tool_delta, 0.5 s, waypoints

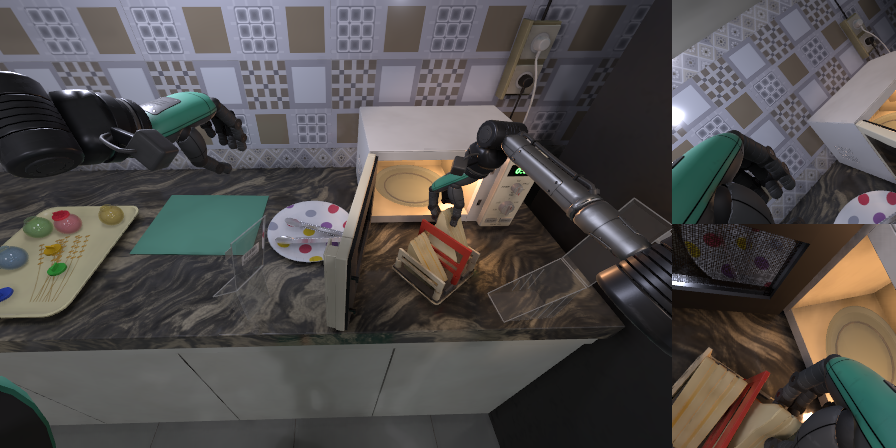R 263 447 494, 19 94 -27, -58 33 74, 16, tips 14 31 125, 24 63 126, 6 62 126, -10 41 64, -21 39 58. L -161 215 384, 21 87 45, -34 50 -80, 26, tips 15 -27 124, 21 -67 126, 4 -67 125, -12 -68 122, -28 -70 109. Base. Head 8 43. Camera 597, 0 68 73, 100 0 0

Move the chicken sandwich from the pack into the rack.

R499514543500500500485t500504499i500498500m500499500r500499501l501500500 L500500500500500500501t500499500i500499500m500499500r500500500l500501500 B500500500
